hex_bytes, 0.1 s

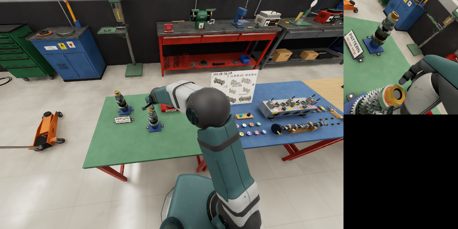R -141 607 529, 0 100 0, -51 0 86, 34, tips 15 13 124, 15 80 125, 6 44 74. Base. Camera 841, 0 79 62, 100 0 0

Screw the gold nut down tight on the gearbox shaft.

8008008008027AD78EB637FF8198008007E1800800800800800800800
